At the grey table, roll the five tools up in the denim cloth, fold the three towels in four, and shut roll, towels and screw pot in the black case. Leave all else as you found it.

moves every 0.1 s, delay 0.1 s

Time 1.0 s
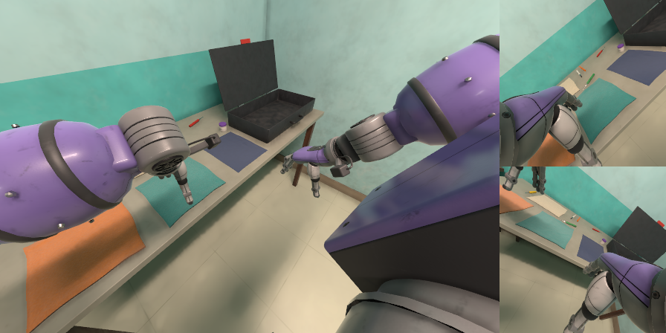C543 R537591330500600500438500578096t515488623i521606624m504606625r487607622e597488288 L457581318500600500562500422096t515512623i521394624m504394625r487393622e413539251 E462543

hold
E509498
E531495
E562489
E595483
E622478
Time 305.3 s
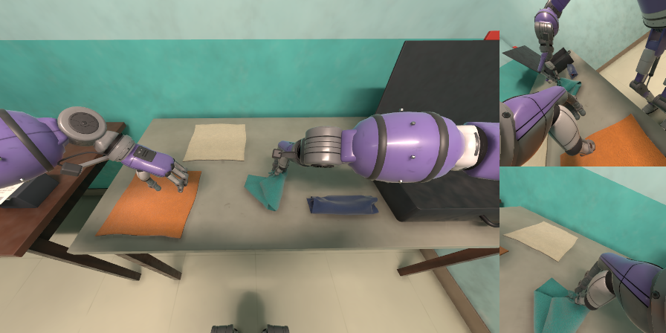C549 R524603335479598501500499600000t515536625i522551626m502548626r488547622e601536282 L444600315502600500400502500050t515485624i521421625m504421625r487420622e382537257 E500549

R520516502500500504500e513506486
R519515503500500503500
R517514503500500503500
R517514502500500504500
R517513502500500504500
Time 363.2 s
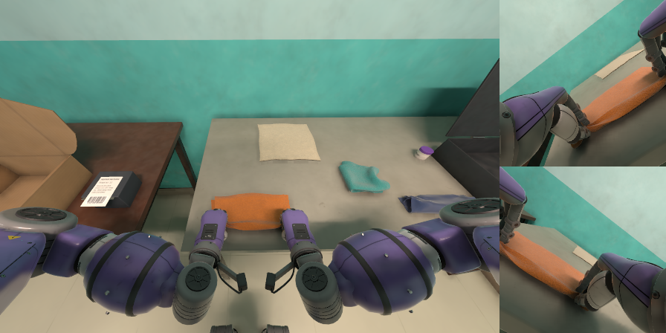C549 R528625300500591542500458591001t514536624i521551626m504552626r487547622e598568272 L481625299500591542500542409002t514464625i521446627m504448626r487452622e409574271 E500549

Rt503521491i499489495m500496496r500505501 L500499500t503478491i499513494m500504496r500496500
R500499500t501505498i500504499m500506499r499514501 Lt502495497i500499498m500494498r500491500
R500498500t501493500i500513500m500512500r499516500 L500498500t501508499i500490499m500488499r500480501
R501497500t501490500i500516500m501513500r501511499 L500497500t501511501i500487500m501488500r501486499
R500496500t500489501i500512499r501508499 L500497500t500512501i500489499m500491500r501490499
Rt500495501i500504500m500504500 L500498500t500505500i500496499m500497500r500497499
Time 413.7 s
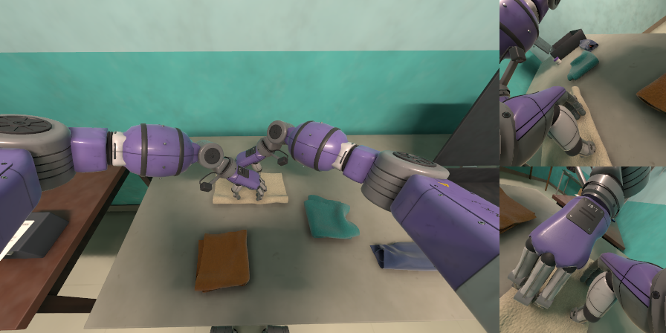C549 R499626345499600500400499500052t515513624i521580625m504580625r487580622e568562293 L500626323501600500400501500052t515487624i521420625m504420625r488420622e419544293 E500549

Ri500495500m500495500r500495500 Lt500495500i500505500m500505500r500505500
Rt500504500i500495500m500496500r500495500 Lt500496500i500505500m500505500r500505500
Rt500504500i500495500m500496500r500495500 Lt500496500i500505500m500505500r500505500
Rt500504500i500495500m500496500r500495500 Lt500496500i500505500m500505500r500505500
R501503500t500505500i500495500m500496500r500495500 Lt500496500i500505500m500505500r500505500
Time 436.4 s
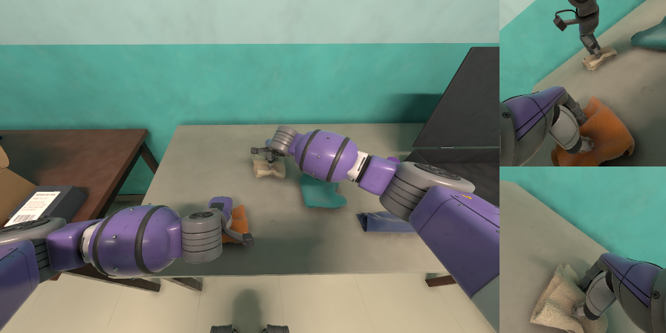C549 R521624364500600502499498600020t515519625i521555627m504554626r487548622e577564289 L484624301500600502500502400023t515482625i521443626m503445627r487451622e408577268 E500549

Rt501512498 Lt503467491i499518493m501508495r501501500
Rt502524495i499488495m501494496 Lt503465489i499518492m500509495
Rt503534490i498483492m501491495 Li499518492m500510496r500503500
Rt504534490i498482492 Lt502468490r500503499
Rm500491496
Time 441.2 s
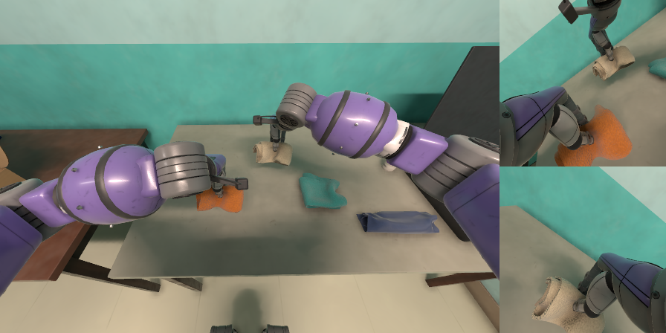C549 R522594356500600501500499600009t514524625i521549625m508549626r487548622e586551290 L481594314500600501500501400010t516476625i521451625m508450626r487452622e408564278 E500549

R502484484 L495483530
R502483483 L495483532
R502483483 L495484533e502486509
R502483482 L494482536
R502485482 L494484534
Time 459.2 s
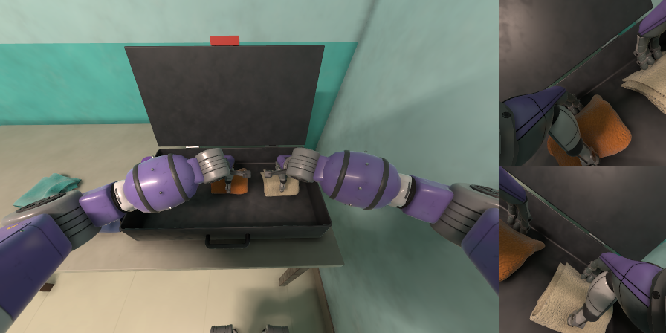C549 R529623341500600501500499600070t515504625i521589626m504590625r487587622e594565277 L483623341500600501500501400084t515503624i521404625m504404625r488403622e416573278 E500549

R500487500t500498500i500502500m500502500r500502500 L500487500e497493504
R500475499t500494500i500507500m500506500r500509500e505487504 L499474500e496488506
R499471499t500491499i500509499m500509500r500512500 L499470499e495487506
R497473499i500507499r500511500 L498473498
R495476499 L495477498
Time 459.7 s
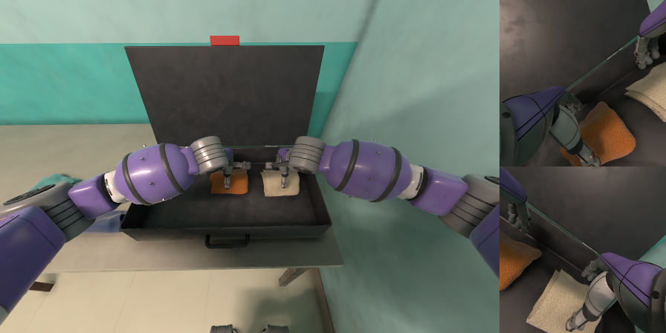C549 R529613341500600501500499600085t515497625i521597626m504597625r487596622e596561279 L483613340500600501500501400090t515506624i521401625m504401625r488400622e415569280 E500549

R491478498 L491479499
R481482497 L481483497
R469484495 L470485496
R460486494e471499520 L461488495
R455486494e465498522 L455488493
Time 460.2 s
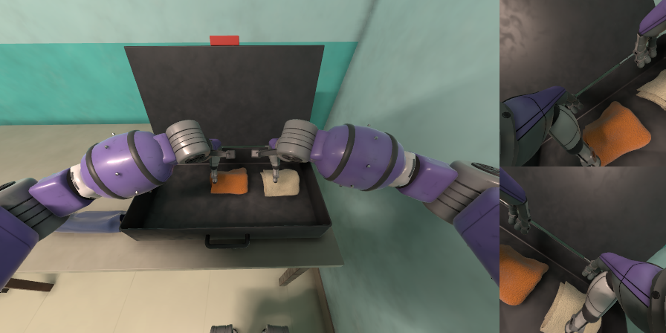C549 R519603339500600501500499600089t515495624i521599625m504599625r487600622e591559283 L472603338500600501500501400090t515506624i521401625m504401625r488400622e407564278 E500549

R455487492e463499520 L454488491
R456486490e463499517 L457488490
R462485489e467497513 L464486489
R469483487500501501500e472496510 L470483487500501499500
R478481481500503502500 L478480481500504498500
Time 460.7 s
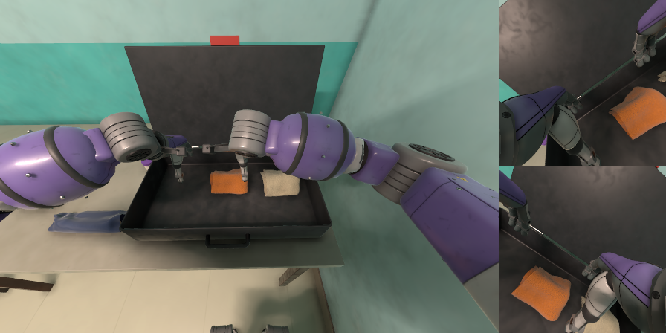C549 R496595334500600501500499600089t515495624i521599625m504599625r487600622e572558294 L450596333500600501500501400090t515506624i521401625m504401625r488400622e390555264 E500549

R483478474500504504500 L483477474499507497500
R488475466500505504500e487496505 L488473467499508496500
R491476463500505504500e490487507 L492472464499508495500
R495485477e494486506 L496483477500505497500
R499495492 L499494492500502499500
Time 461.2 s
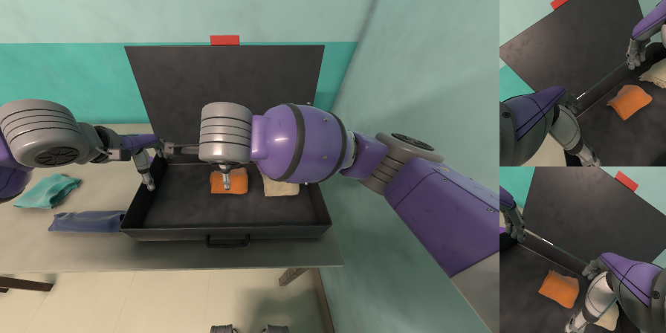C549 R488583318493600502508498600089t515495624i521599625m504599625r487600622e563555297 L443583318507600501488502401090t515506624i521401625m504401625r488400622e379541246 E500549

hold
hold
hold
R500499500
R500499500
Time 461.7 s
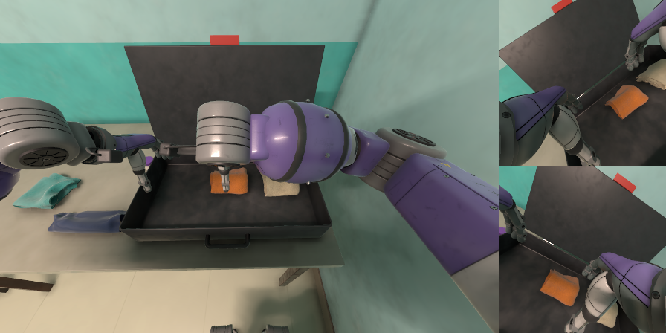C549 R488582317493600501508499600089t515495624i521599625m504599625r487600622e563553298 L443582317507600500487501401090t515506624i521401625m504401625r488400622e378539244 E500549

hold
hold
hold
R512499501500501500500t500506500i500494500m500495500r500495500e513489500 L507500505500507501500t500495500i500507500m500506500r500505500
R524498502500502500500t500512500i500488500m500489500r500489500e527478500 L514501510499513501500t500489500i500512500m500511500r500510500
R529498502t500512500i500488500m500488500r500488500e531478497 L517502512499515502500t500489500i500513500m500512500r500511500
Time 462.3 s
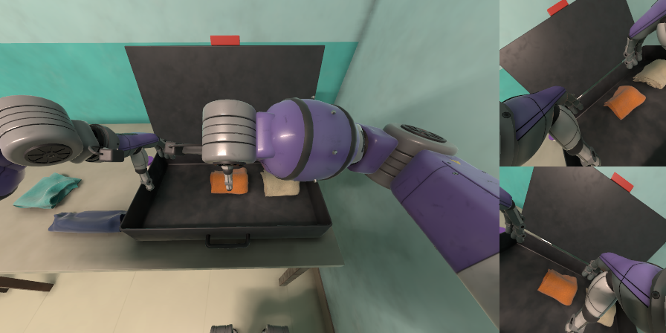C549 R492582318494600502509499600083t515498624i521595625m504596625r487597622e565551298 L445582319506600500480501402083t515503625i521405625m504404625r488403622e379540245 E500549

R529498502499501499500t500512500i500488500m500488500r500488500e529480495 L518503511500515502500t500490500i500513500m500512500r500511500
R527498502499502499500t500502500i500499500m500496500e526481494 L517504511500515501500t500489500i500506500m500511500r500511500
R526499501499502499500t500508500i500495500m500498500r500493500e525487492 L518506510500516501500t500491500i500505500m500505500r500504500
R525498501500502499500t500501500i500498500m500498500r500498500 L519506510500515502500t500497500i500503500m500504500r500505500
R525498502t500504500i500495500m500495500r500496500 L520507511500515502500t500498500
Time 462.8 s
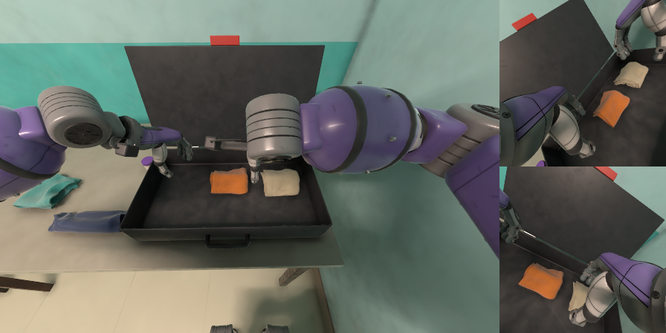C549 R507581318495600501512499599057t515512624i521583625m504584625r487582622e581541295 L454585324503600498452499412052t515487625i521419625m504420625r488418622e383546255 E500549

R523499502499501499500t500503500i500497500m500495500 L519508510500515502500t500498500i500502500
R522498501499502499500t500507500i500496500m500498500 L519509510500516502500t501490499i500505500m500504500
R521498501t501518498i500490499m500496499 L519509509500515502500t500500499i500501500m500501500
R520499501500502499500t500502500i500498500m500499500 L520509509500515501500t500501500i500499500m500499500e515504519
R519499501t500495500i500502500 L521509509500515501500
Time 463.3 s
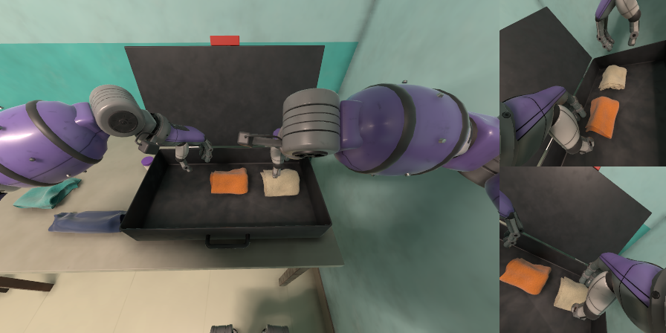C549 R519580319496600501515500599037t515524624i521574625m504578625r487579622e592540289 L465590330498600497429496429044t515482624i521424625m504423625r488421622e391551266 E500549

R519499501499502499500 L521509509500515502500
R518499500 L523510509500515501500
R518498500500501499500 L525512510500515501500
R518498500500501499500e514494489 L527514510500515501500
R523497500 L531515509500515501500
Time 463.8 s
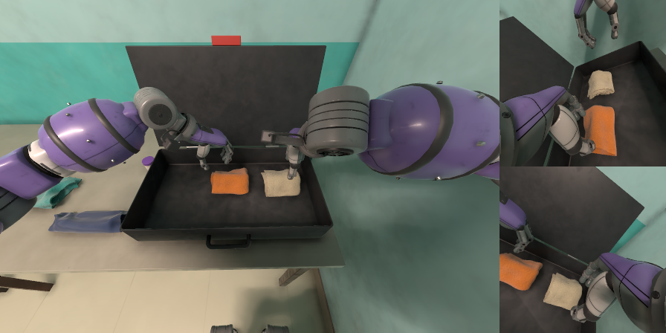C549 R529580319498600500517500599048t515515624i521578625m504578625r487579622e601539282 L478596335495600497412494452048t515485624i521422625m504421625r488421622e403554276 E500549

R505500497500500501500 L502496496500498501500 B500500500
hold
R506501498 B500500501
hold
hold
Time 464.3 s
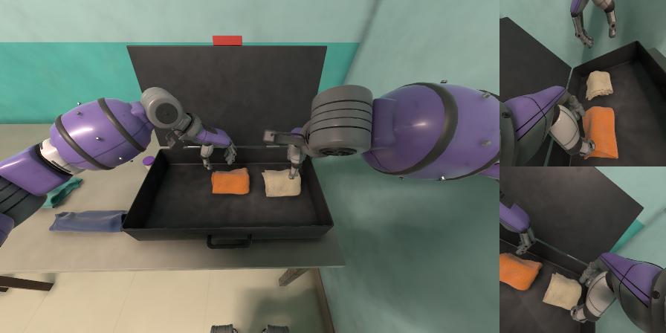C549 R529580319498600500517500599048t515515624i521578625m504578625r487579622e602539282 L478596335495600497412494454048t515485625i521422625m504421625r488421622e405555279 E500549

R503500499
R500500499
R496500500
R493501502
hold
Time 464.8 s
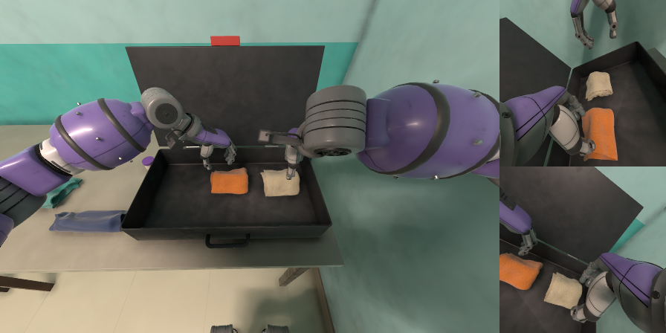C549 R526580319497600500517501599048t515515624i521578625m504578625r487579622e598539284 L478596335494600497412493453048t515485625i521422625m504421625r488421622e403555279 E500549

hold
hold
hold
R494501502500501500500 L514508505500506500500
R488501503500502499500 L527515509500513500500
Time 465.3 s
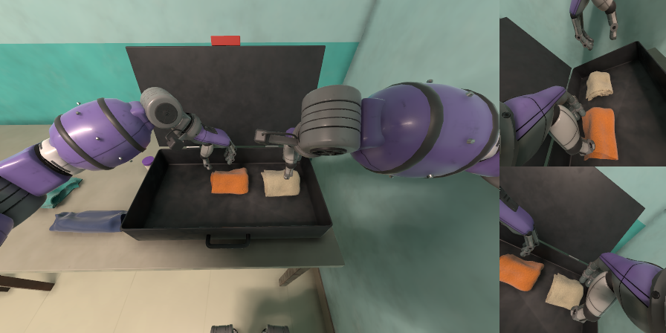C549 R525580319497600500517500598048t515515624i521578625m504578625r487579622e597540285 L478596336494600497411494454048t515485625i521422625m504421625r488421622e403555279 E500549

R487501503500503499500 L531519510500515500500
R488500503500503499500 L528518509500515500500
R490500502500502499500e487496509 L523518506501515500500
R492500501500502499500e490493507 L518518505501515500500
R495500501500502500500e494492504 L511519503500513500500
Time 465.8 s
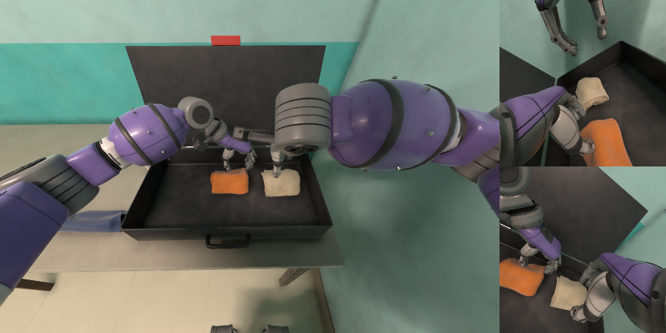C549 R519580320499600500522500598048t515515624i521578625m504578625r487579622e589539290 L493606340494600499402493481048t515485625i521422625m504421625r488421622e418559287 E500549

R498500501500502500500e496492503 L506518502500509500500
R499501500 L502520500500505500500
L500520500
L500518500
L500519500
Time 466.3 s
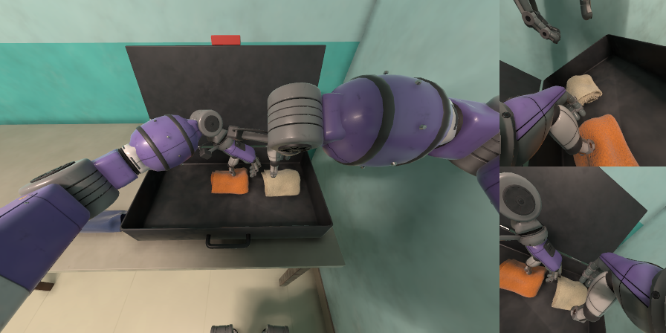C549 R518580320500600500524500597048t515515624i521578625m504578625r487579622e587537292 L495616341493600499400493493048t515485625i521422625m504421625r488421622e425564289 E500549

L500520500
L500519500
L500513500
hold
L498507499
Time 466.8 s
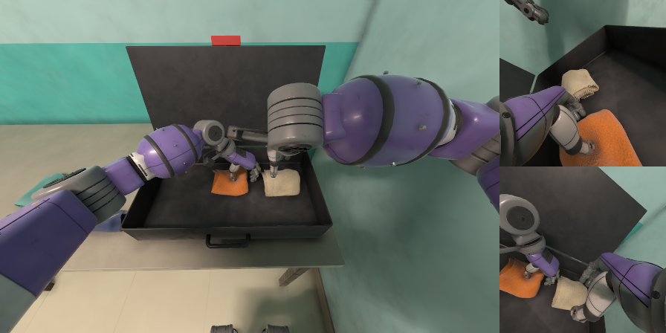C549 R518580321499600500524500597048t515515624i521578625m504578625r487579622e587537292 L496623341493600500400493493049t515485624i521422625m504421625r488421622e427567288 E500549

hold
hold
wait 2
R500501502
hold
hold
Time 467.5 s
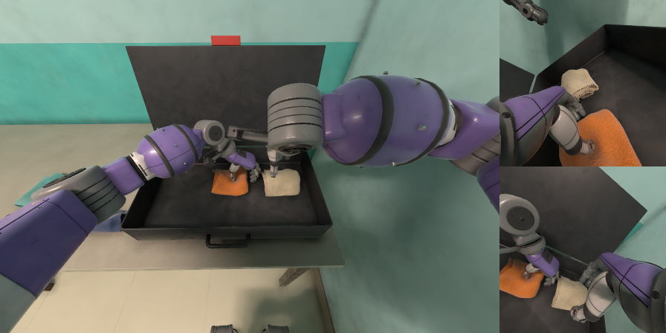C549 R518580321499600500524500597048t515515624i521578625m504578625r487579622e587537292 L496623341493600500401493493048t515485624i521422625m504421625r488421622e427567288 E500549

hold
L498495500t500495500i500505500m500505500r500505500
L499484500e494491501
L500481500i500505500m500505500r500505500
L502483500t500496500i500505500m500505500r500506500
L505491500t500496500m500504500
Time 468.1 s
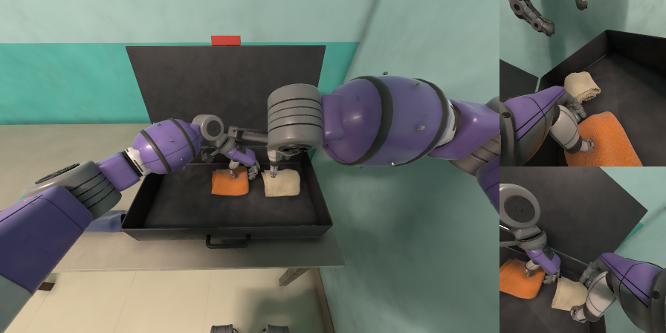C549 R518580321499600500524500597048t515515624i521578625m504578625r487579622e588537292 L495618341493600500400493493039t515481624i521427625m504426625r488426622e425564288 E500549

L508497501t500496500m500503500
L506501501i500501500r500504500
L503503500t501492498i500505499m500503499r500506500
L501508500t500499500i500501500m500501500r500501500
L501514500r500497500
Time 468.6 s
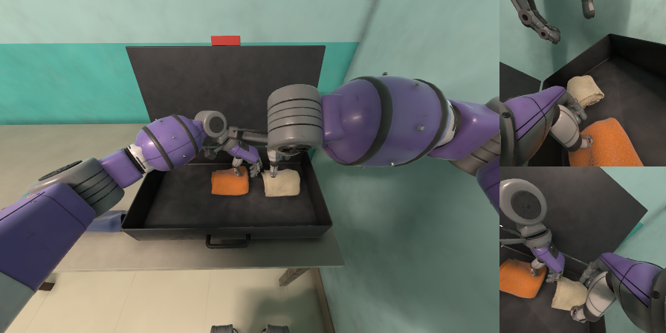C549 R518580321499600500524500597048t515515624i521578625m504578625r487579622e587537292 L498616341493600500400493493029t515475624i521431625m504431625r488433622e427564289 E500549

L500519500m500499500
L500521500m500499500
L500514500
hold
hold
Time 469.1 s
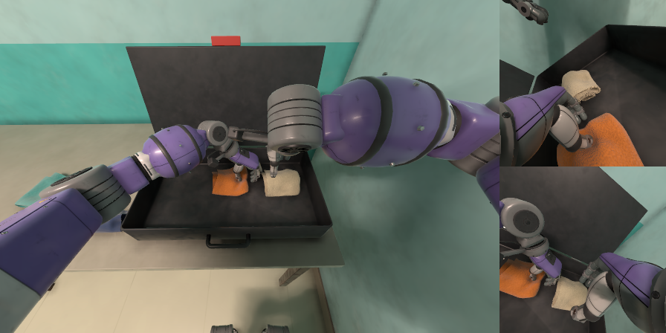C549 R518580321500600500524500597048t515515624i521578625m504578625r487579622e588537292 L498624341493600500400493493031t515477624i521431625m504431625r488430622e429567289 E500549

hold
hold
Lt500496500i500503500m500504500r500505500
Lt500495500i500504500m500505500r500506500
Li500505500m500505500r500506499
Lt500499500i500505500m500505500r500506499
